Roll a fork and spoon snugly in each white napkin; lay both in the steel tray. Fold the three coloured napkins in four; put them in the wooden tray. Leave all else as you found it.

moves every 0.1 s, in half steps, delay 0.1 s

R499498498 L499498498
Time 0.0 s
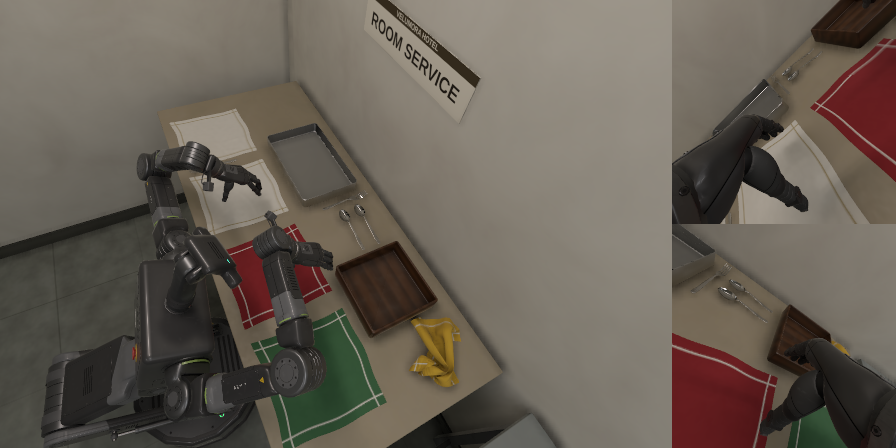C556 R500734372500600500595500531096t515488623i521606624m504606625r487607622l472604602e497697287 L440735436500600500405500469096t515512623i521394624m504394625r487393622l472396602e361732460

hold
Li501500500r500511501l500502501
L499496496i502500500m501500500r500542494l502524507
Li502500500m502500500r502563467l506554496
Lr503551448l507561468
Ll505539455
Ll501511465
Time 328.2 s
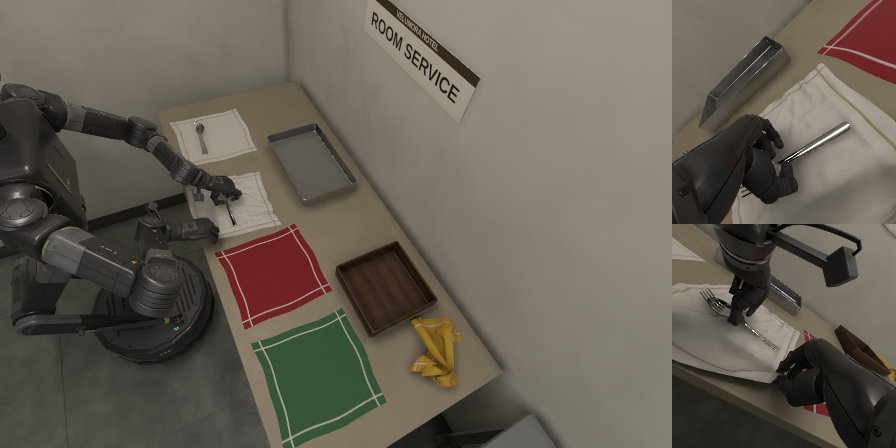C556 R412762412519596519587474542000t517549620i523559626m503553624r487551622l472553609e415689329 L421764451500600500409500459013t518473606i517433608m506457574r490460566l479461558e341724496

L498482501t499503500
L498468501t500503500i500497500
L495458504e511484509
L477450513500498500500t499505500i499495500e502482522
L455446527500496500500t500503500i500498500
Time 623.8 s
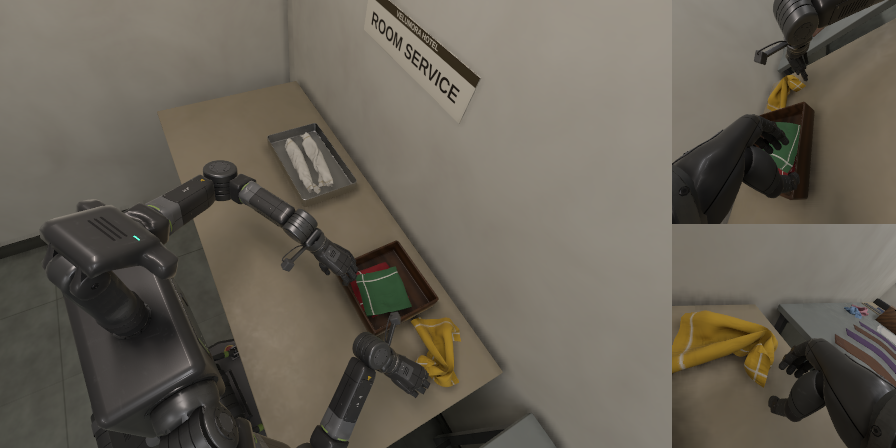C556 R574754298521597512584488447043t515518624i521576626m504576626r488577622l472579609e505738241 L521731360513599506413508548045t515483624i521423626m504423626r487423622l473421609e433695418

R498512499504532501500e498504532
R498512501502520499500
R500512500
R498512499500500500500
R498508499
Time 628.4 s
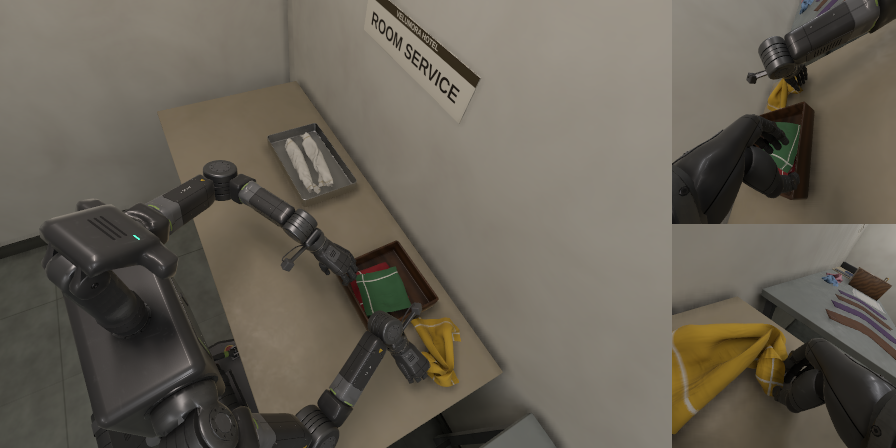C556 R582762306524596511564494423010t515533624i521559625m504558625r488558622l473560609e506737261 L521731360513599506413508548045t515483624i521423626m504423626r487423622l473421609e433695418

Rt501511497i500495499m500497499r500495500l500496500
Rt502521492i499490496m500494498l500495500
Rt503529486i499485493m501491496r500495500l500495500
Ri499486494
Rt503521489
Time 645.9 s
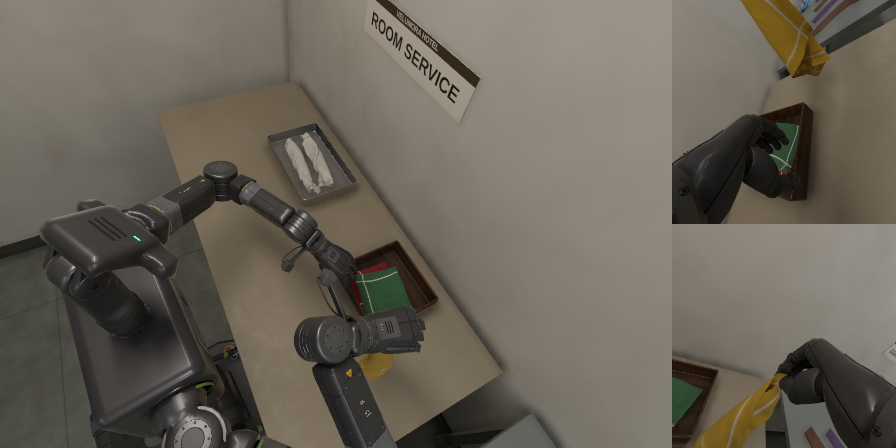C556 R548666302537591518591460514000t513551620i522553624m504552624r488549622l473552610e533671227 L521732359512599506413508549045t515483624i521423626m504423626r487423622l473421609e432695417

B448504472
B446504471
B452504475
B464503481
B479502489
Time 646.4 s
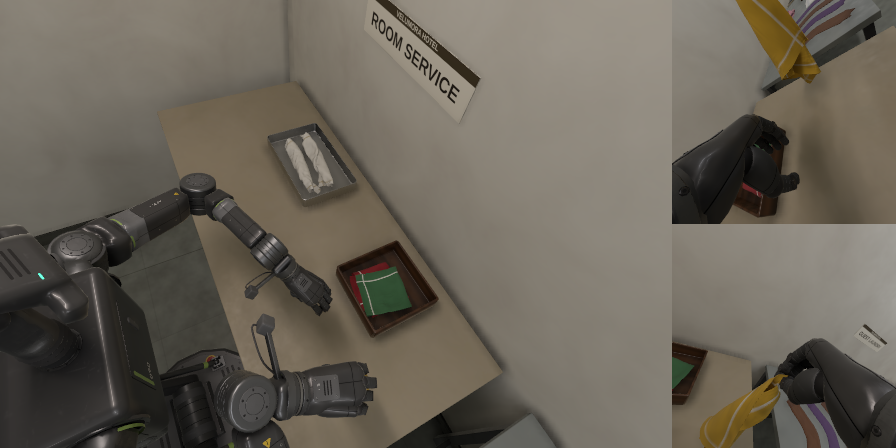C556 R521664277541590515591458505000t513551620i522553625m504552624r488549622l473552610e503671205 L500730336514599505419509557045t515483624i521423626m504423626r487423622l473421609e420695404

Ri497485493
R510502508
hold
hold
hold
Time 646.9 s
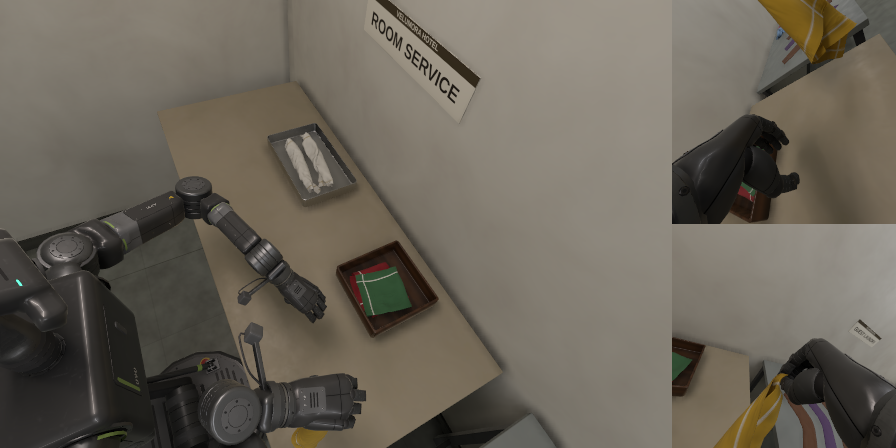C556 R519666274540591514591459503000t511551620i518555625m503553624r488549622l473552610e496671201 L499732334513599504420508559045t515483624i521423626m504423626r487423622l473421609e418695401

hold
hold
hold
hold
hold
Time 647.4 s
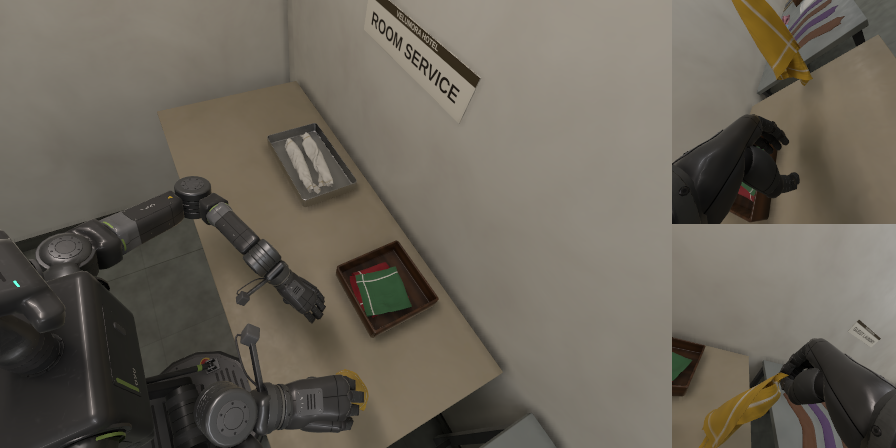C556 R518665274540590514591459503000t511551620i518556625m503554625r488549622l473552610e496671201 L498731333514599504420508559045t515483624i521423626m504423626r487423622l473421609e418695401

hold
hold
hold
hold
hold
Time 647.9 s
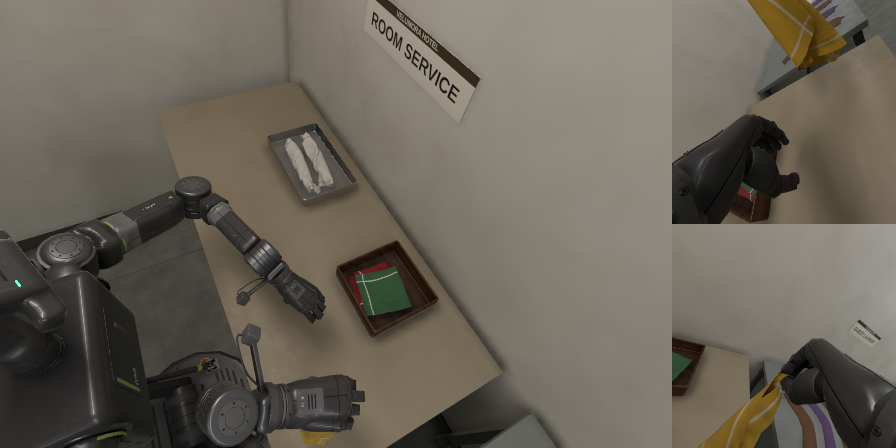C556 R518665274540590514591459503000t510551620i517555625m503555626r488549622l473552610e496671201 L498731333514599504420508559045t515483624i521423626m504423626r487423622l473421609e418695401

hold
hold
hold
hold
hold
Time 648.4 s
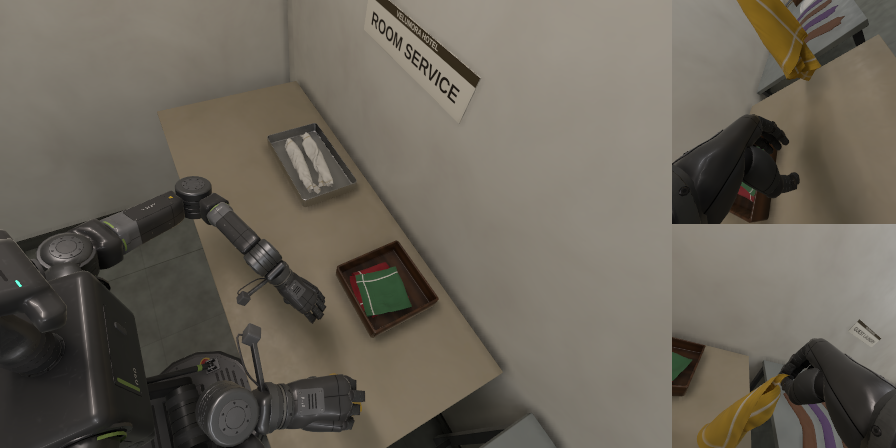C556 R518665274540591514591459503000t510551620i517555625m503555626r488549622l473552610e496671201 L498731333514599504420508559045t515483624i521423626m504423626r487423622l473421609e418695401

hold
hold
hold
hold
hold
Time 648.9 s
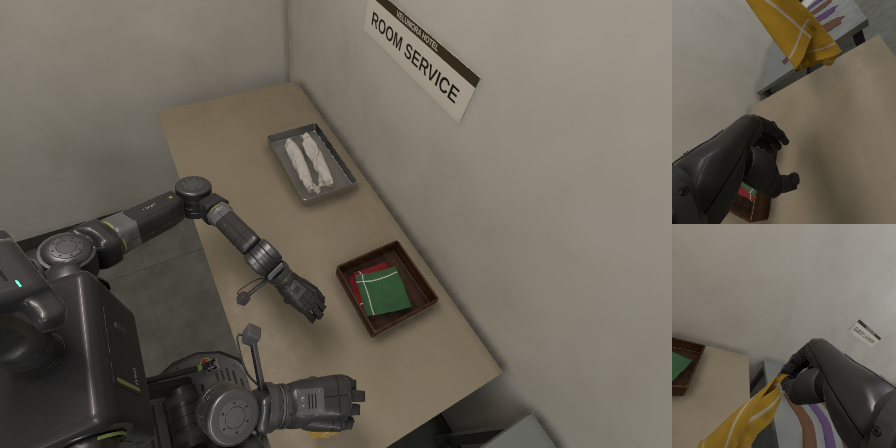C556 R518665274540591514591459503000t509551620i517555625m503555626r488549622l473552610e496671201 L498731333514599504420508559045t515483624i521423626m504423626r487423622l473421609e418695401

hold
hold
hold
hold
hold
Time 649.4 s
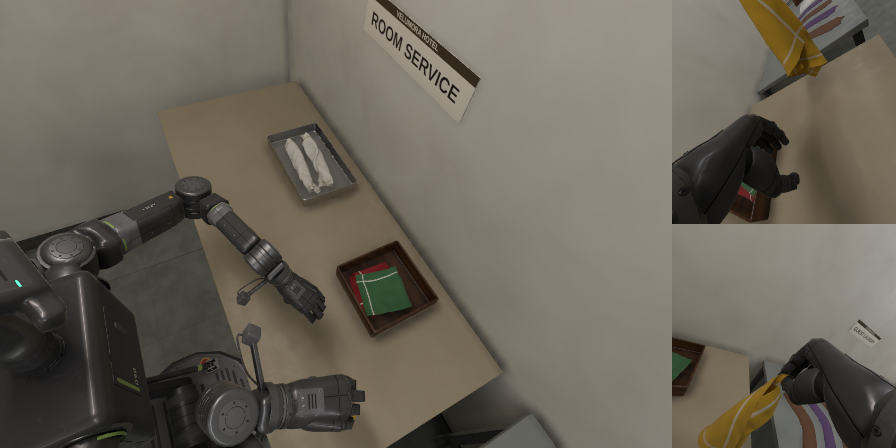C556 R518665274540590514591459503000t509551620i517555625m503555626r488549622l473552610e496671201 L498731333514599504420508559045t515483624i521423626m504423626r487423622l473421609e418695401

hold
hold
hold
hold
hold
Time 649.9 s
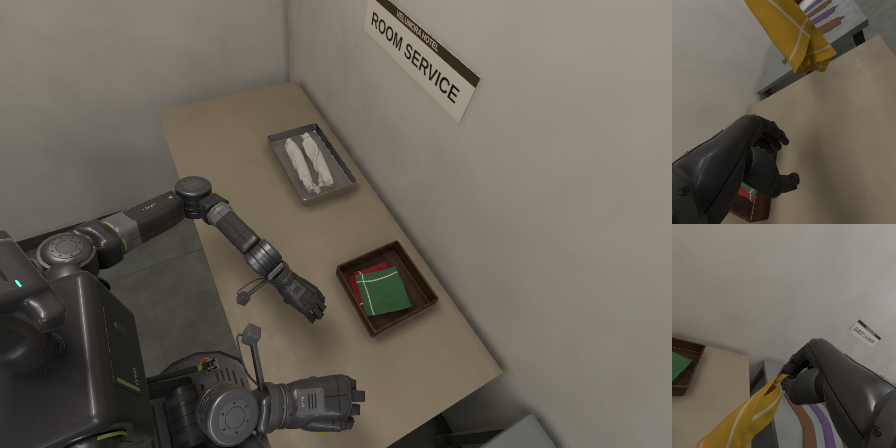C556 R518665274540590514591459503000t509551620i517555625m503555626r488549622l473552610e496671201 L498731333514599504420508559045t515483624i521423626m504423626r487423622l473421609e418695401

hold
hold
hold
hold
hold
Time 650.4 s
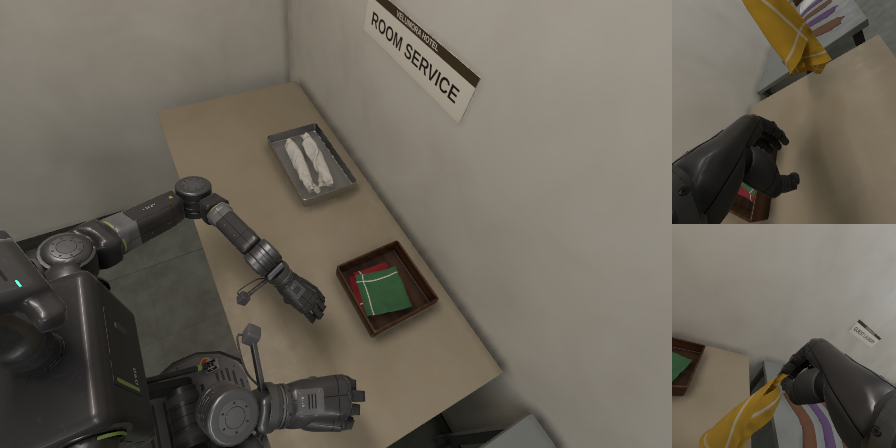C556 R518665274540590514591459503000t509551620i517555625m503555626r488549622l473552610e496671201 L498731333514599504420508559045t515483624i521423626m504423626r487423622l473421609e418695401

hold
hold
hold
hold
hold
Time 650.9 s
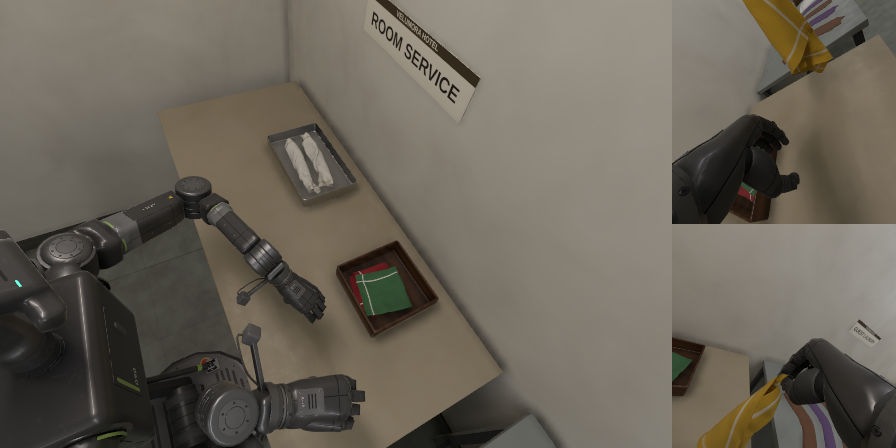C556 R518665274540590514591459503000t509551620i517555625m503555626r488549622l473552610e496671201 L498731333514599504420508559045t515483624i521423626m504423626r487423622l473421609e418695401

hold
R497498505 L496496501496496499500i500501500
R499498511502502499500e502490508 L497492503493490496500
R499496519502506501500e507482511 L497490505488486493500
R500496523502506501500e507476517 L497488505484482494500
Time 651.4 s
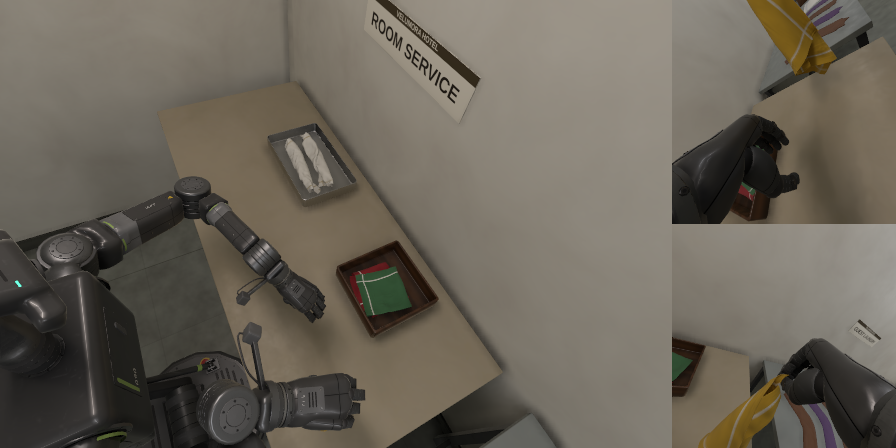C556 R518665275540590514591459503000t509551620i517555625m503555626r488549622l473552610e497670202 L498731333514599502418511556045t515483624i521424626m504423626r487423622l473421609e417696402

R502496529504506501500e506472521 L495488505479478493500
R503498532504508501500e508470521 L495486505479474491500
R501496533504508501500e508470529 L496486507476472490500
R502496531504508501500e509474526 L495484505476472490500
R502498531504508501500e505472526 L495486505476474490500
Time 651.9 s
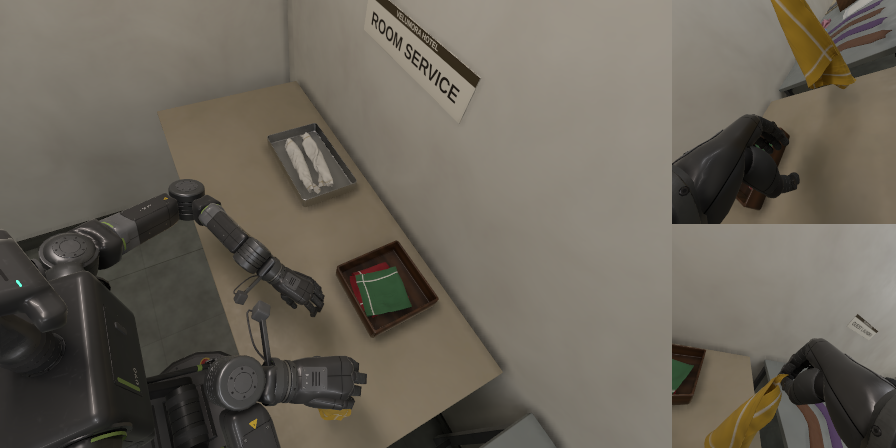C556 R519665282540591514592460495000t509551620i517555625m503555626r488549622l473552610e499663207 L498728334523597488410525534045t515483624i521424626m504423626r487423622l473421609e410701403

R503498532504508501500e505472528 L495486504476474490500i500499500
R503498532504508501500e506476529 L495486505476472490500
R503498532505508503500e505478534 L495486505479472491500
R502498531505508503500e504478528 L495488505479474491500
R502496531504508501500e503478532 L497486503476474490500
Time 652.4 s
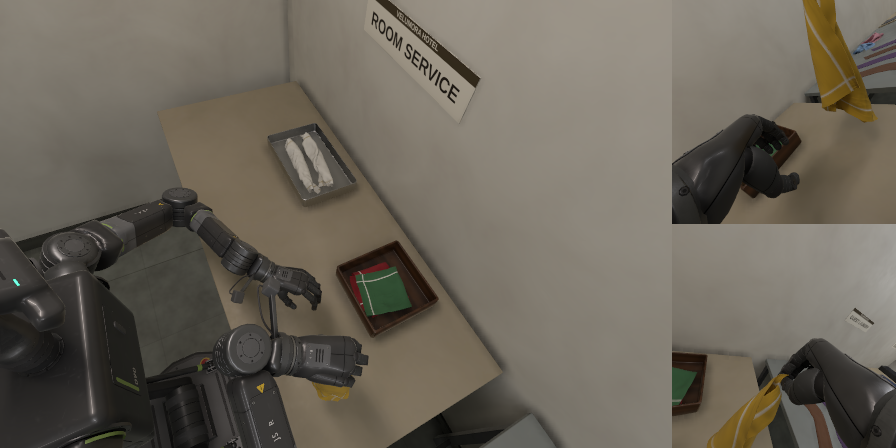C556 R521665291539591515592462487000t509551620i517555625m503555626r488549622l473552610e500656215 L498724335535590476407537505045t515483624i521423626m504423626r487423622l473421609e403710402

R502496531504508501500e503480532 L497486503476474490500
R502496531504508501500e502480531 L497484503476472490500
R502500531504508501500e502484531 L494488502477472492500
R502498531504508501500e501484533 L494488502477474492500
R503498532505508503500e498478532 L496488501478474489500
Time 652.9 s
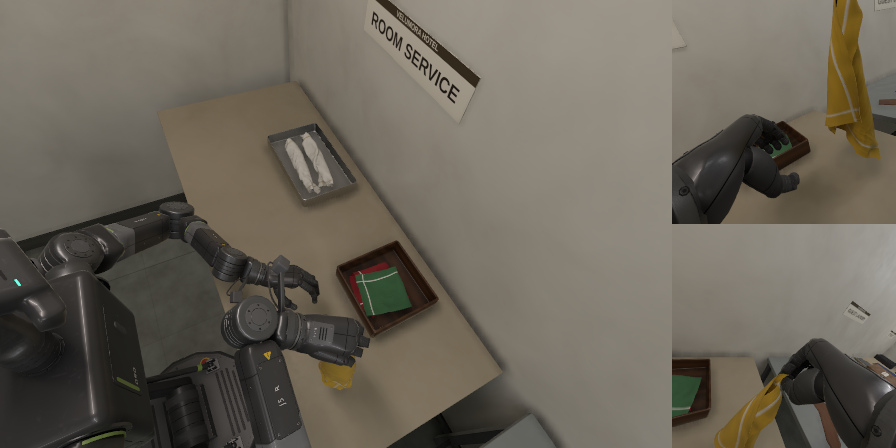C556 R522665299539591516591464479000t509551620i517555625m503555626r488549622l473552610e501651223 L498721336550581468413543474045t515483624i521423626m504423626r487423622l473421609e399720397

R505496532505508503500e495472528 L496486501478472489500
R502496531504508501500e493468527 L496486501477472492500
R502498529504508501500e491468527 L497488503477474492500
R502498531504508501500e491468527 L497486503478474489500
R504496530504508501500e489468528 L494486502478472489500
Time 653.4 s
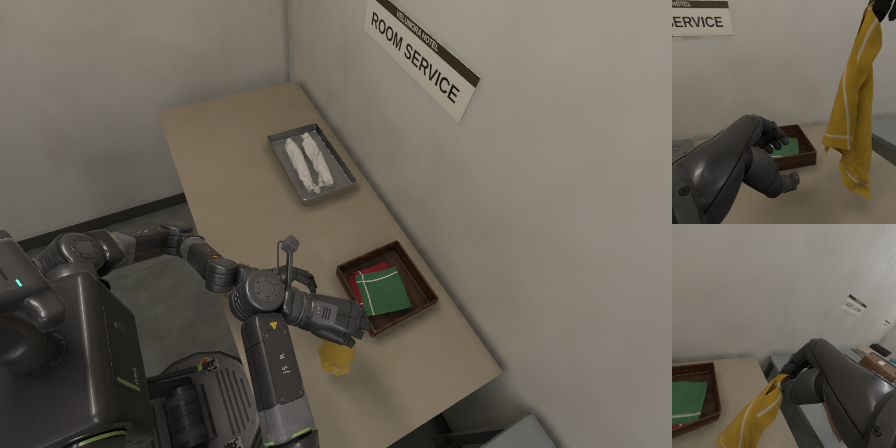C556 R524665307539591516590467471000t509551620i517555625m503555626r488549622l473552610e499644231 L498717337564569466427541445045t515483624i521423626m504423626r487423622l473421609e397731388

R502496531504508501500e488468530 L496488499477472492500
R502498531504508501500e488472530 L496488501477474492500
R503498532505508503500e486470531 L496484501476474490500
R504498530505508503500e485472529 L496488499476474490500
R504496530504508501500e484472531 L498488499476472490500
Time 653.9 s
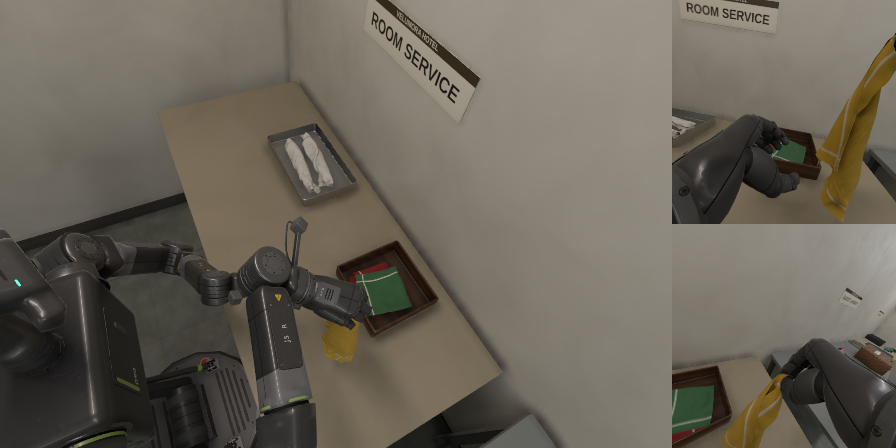C556 R525665316538591517588470463000t509551620i517555625m503555626r488549622l473552610e496636240 L497714338577556470447532422045t515483624i521423626m504423626r487423622l473421609e397740375

R502496531504508501500e482472532 L498488501479472491500
R502498531504508501500e480474532 L498486501479472491500e520510461
R504498530504508501500e480476534 L496486499477472492500e526502472
R504496530504508501500e486486533 L498486499476474490500e524504466
R502498531504506501500e491498534 L498486499478474489500e519508455
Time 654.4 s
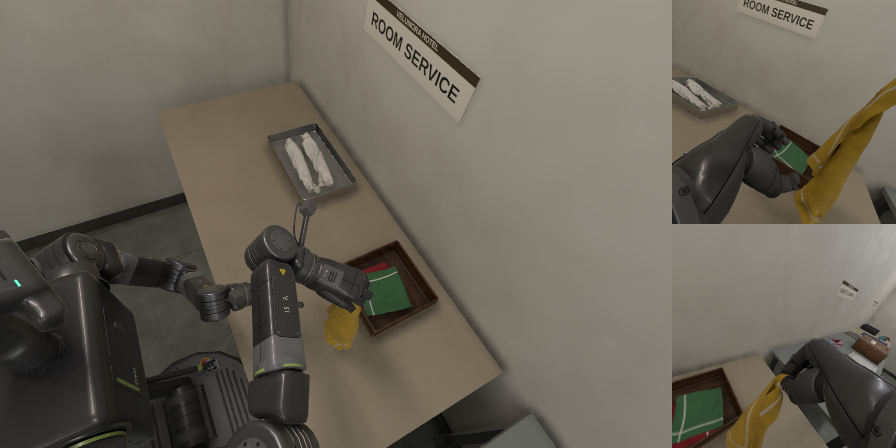C556 R527665324538591518585473456000t509551620i517555625m503555626r488549622l473552610e491629249 L497710338588544481471517406045t515483624i521423626m504423626r487423622l473421609e401744363

R502498529504506501500 L498488499481476491500
R502498522504506501500 L498490499484480494500
R500498516 L498492501486486495500
R499498511502504501500 L498494501491490496500
R500496506
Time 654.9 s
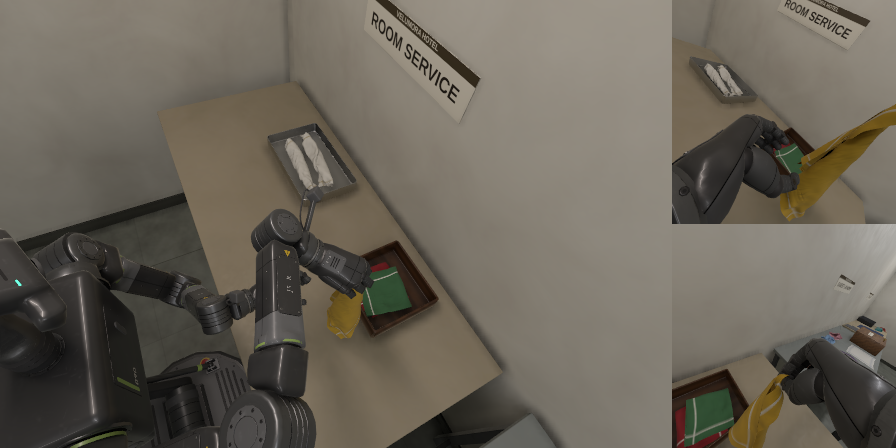C556 R528665331538591519583475450000t509551620i517555625m503555626r488549622l473552610e490629256 L497707339593535492491502400045t515483624i521423626m504423626r487423622l473421609e405745353

hold
hold
hold
hold
L499496498
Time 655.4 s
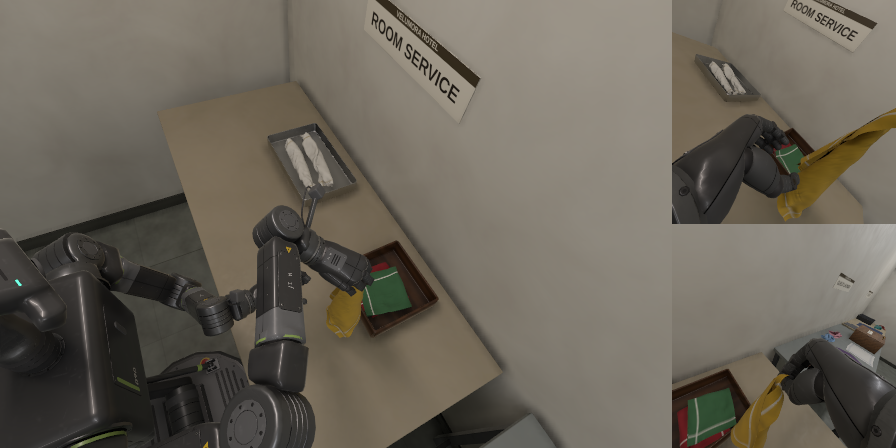C556 R528665332538591519583476449000t510551620i517555625m503555626r488549622l473552610e489629257 L497707339594534493493500400045t515483624i521423626m504423626r487423622l473421609e406745351

R498498499
L499498498
hold
hold
L498498499
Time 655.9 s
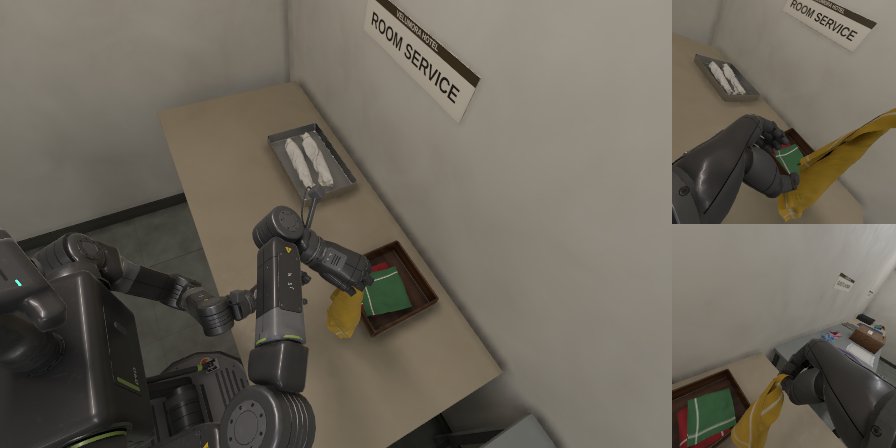C556 R528665332538591519583476449000t510551620i517555625m503555626r488549622l473552610e490629257 L498707339594534493493500400045t515483624i521423626m504423626r487423622l473421609e406745351

hold
hold
hold
hold
hold
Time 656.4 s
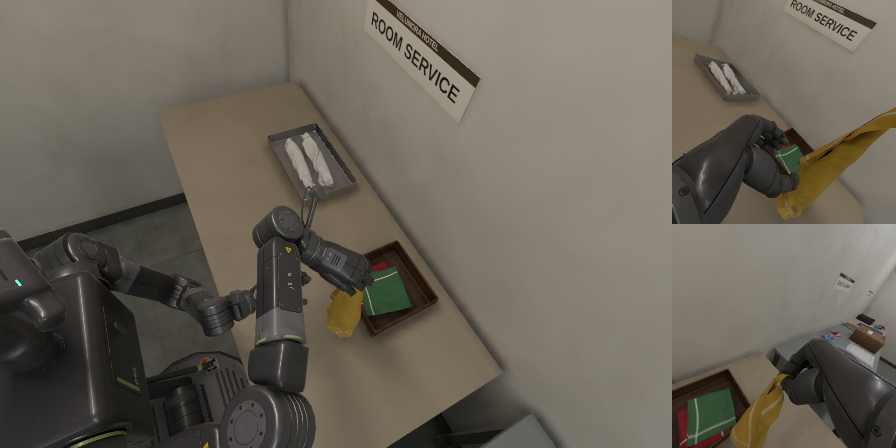C556 R528665332538591519583476449000t510551620i517555625m503555626r488549622l473552610e490629257 L498707339594534493493500400045t515483624i521423626m504423626r487423622l473421609e406745351

hold
hold
L516508500500494500500t500499500i500501500m500501500r500501500
L535518499500490500500t500498500i500502500m500502500r500502500l500501500
R498498499 L545522498500490500500t500495500i500503500l500502500e523490487
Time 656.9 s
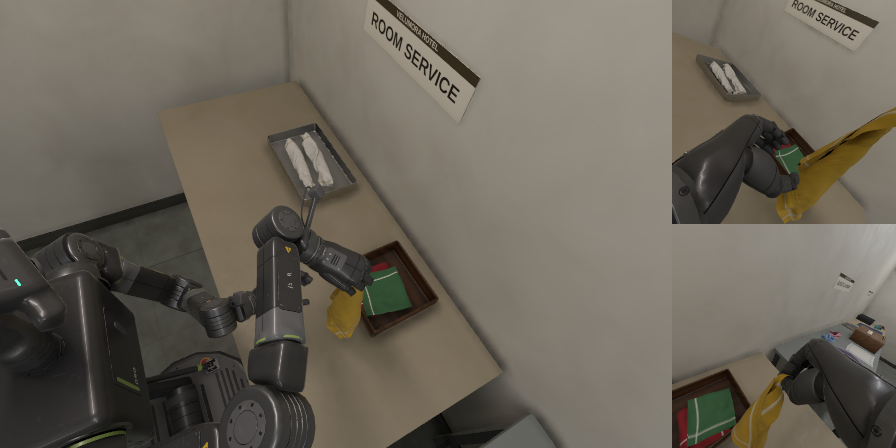C556 R528665332538591519583476449000t510551620i517555625m503555626r488549622l473552610e490629257 L500708339594534496495500400044t515483624i521424626m504424626r487423622l473421609e406745350

L545522498498490501500t500498500m500502500r500502500l500501500e530484502
L545522498498490501500t500497500i500502500l500502500e535480513
L541522499500492500500t501492499i500505499m500504499e535478515
L525512499t500499500i500501500m500501500e522486511
L506502500500498500500t500502500i500499500e507494504
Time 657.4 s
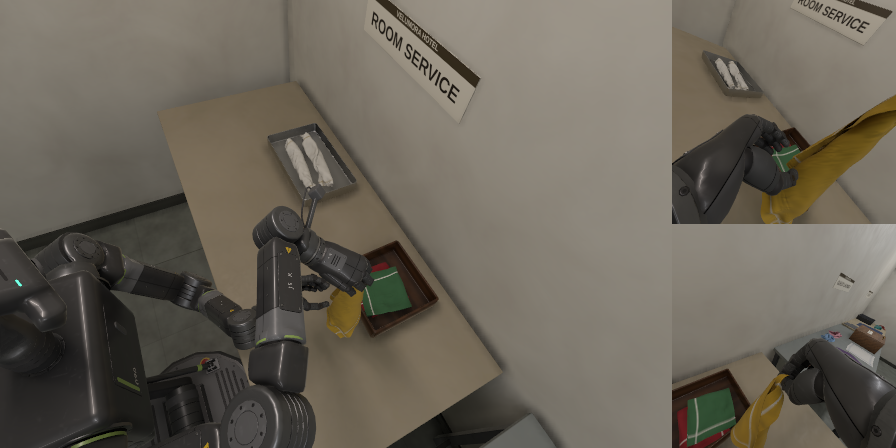C556 R528665332538591519583476449000t510551620i517555625m503555626r488549622l473552610e490629257 L512715339594534503504500400033t515476624i521429625m504427625r487425622l473423609e414741351

hold
hold
L502498501
L507498504500502500500
L517498508
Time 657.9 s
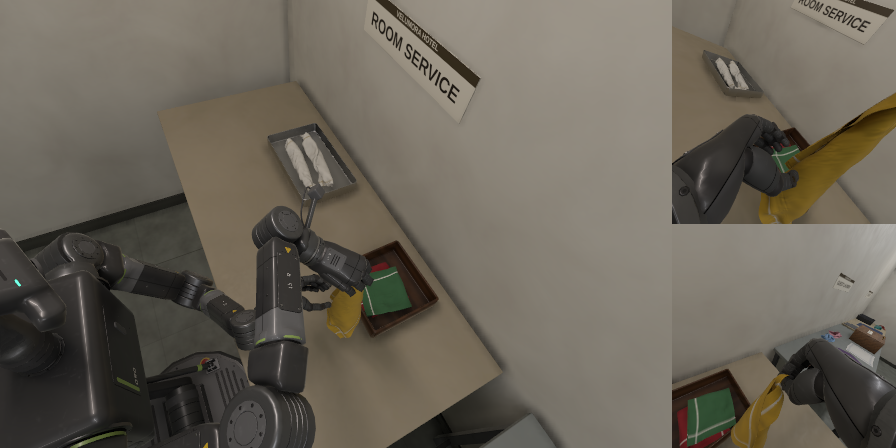C556 R528665332538591519583476449000t510551620i517555625m503555626r488549622l473552610e489629257 L513715339594534504504500400038t515480624i521427625m504427625r487425622l473424609e416740351

L522498511
L524498512
L524498510
L519498507
L510498506
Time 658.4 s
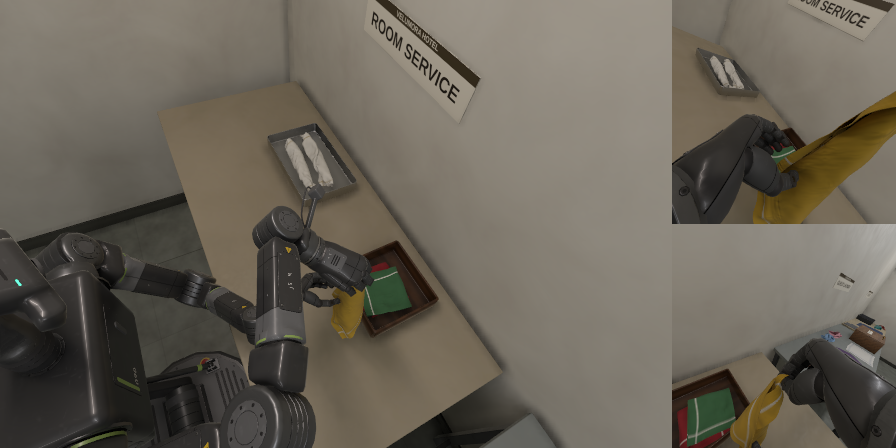C556 R528665332538591519583476449000t510551620i517555625m503555626r488549622l473552610e490629257 L519715342594534503503500400038t515480624i521427625m504427625r487425622l473424609e418738352

L503498503
hold
hold
hold
hold
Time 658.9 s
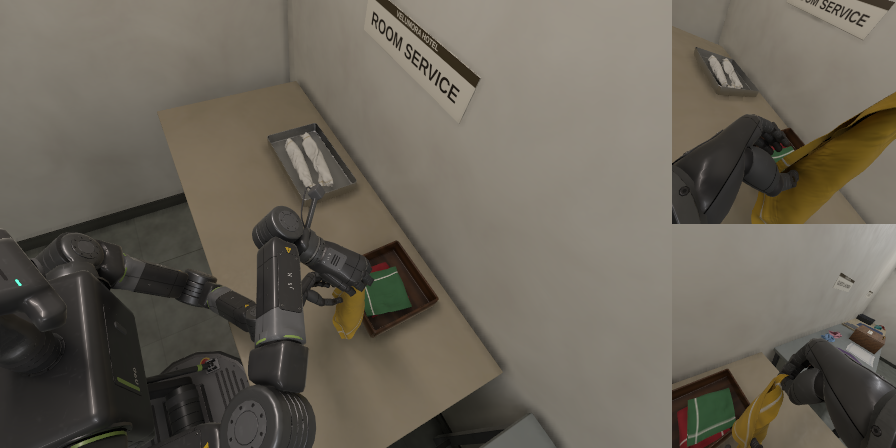C556 R528665332538591519583476449000t510551620i517555625m503555626r488549622l473552610e489629257 L520715342594534503503500400038t515480624i521427625m504427625r487425622l473424609e419738352

hold
hold
hold
hold
hold
hold
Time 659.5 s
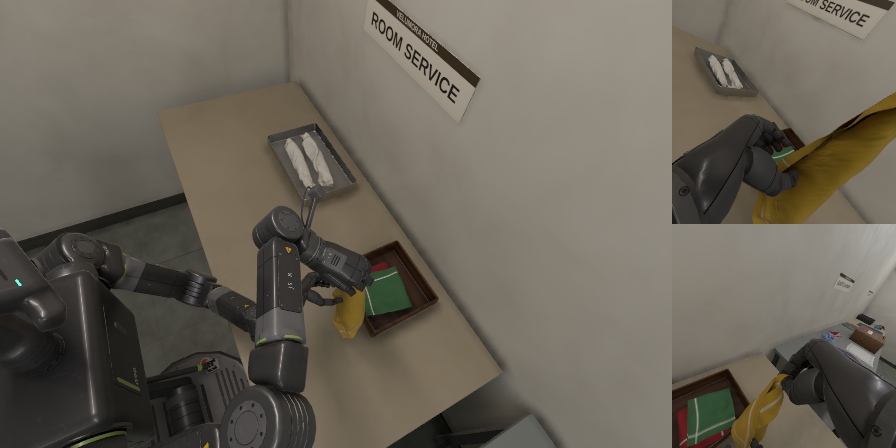C556 R528665332538591519583476449000t510551620i517555625m503555626r488549622l473552610e489629257 L520715342594534503503500400038t515480624i521427625m504427625r487425622l473424609e419738352

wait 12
L499498498502500499500m500501500r500504500l500504500
L501500498t500494499i500503499m500502499r500507500l500507500e504496505
Lt500498500i500502500m500502500r500502500l499500500e507494511
L499498498t500496500i500504500m500505500r500505500l500503500
L499498498t500497501l500504500e506494507
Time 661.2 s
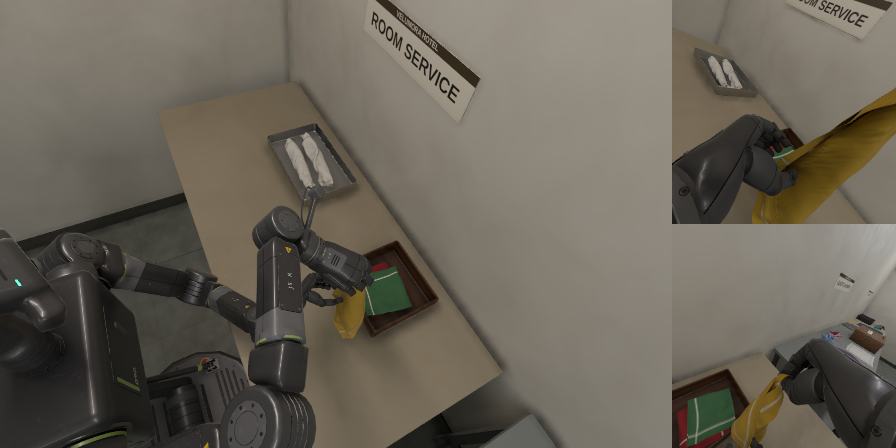C556 R528665332538591519583476449000t510551620i517555625m503555626r488549622l473552610e490629257 L521715342594534503503500400033t515476624i521429625m504428625r487431622l473428609e419737353

L499498498i500504500m500505500l500504500
Lt500496500i500504500l500503500
Lt500493498m500502499r500504500l500505500
Lt500498500i500501500m500502500r500503500l500503500
Lm500501500r500503500l500503500
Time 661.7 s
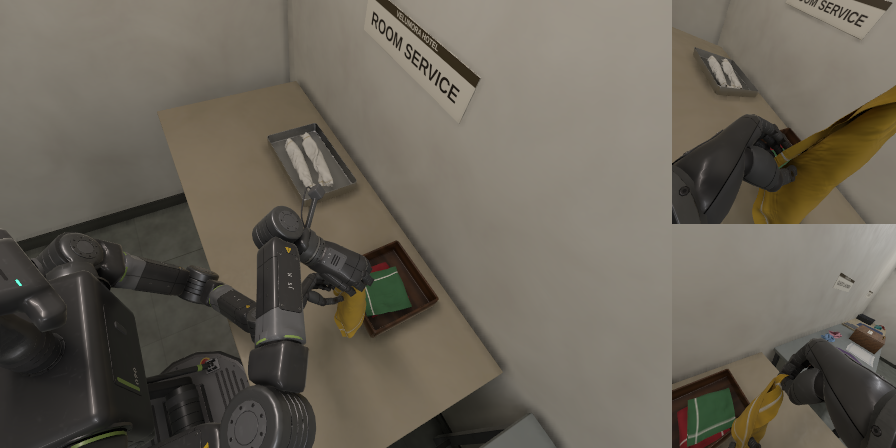C556 R528665332538591519583476449000t510551620i517555625m503555626r488549622l473552610e489629257 L521715342594534503503500400022t515471624i521434625m504434625r487435622l473433610e420737354

Lt501490498i500506499m500503500r500503500l500503500
Lt500499500i500502500m500502500r501500500l500500499
Lt500496499i500502500m500501500r500502500l500502500
Lt501489497i500505499m500504499r500503500l500503500
Lt499499501i500503500m500503500r500502500l500502500
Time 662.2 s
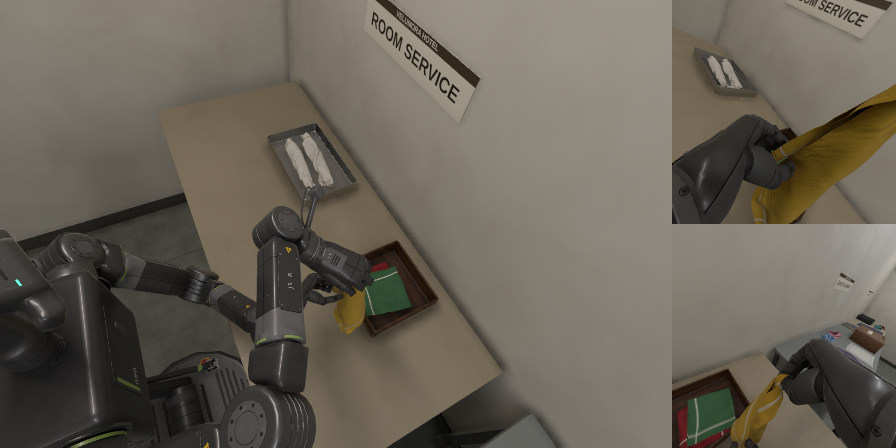C556 R528665332538591519583476449000t510551620i517555625m503555626r488549622l473552610e490629257 L521715342594534503503500400015t516467624i521437625m504437625r488438622l473436609e420737354

Lt500497499i500503499r500503500l500503500
Lt501490496i499507498m500504499r500503500l500503500
Lt502483493i499509497m500505498r500504500l500504500
Lt502479490i499512496m500507497
Lt502481491i500511496
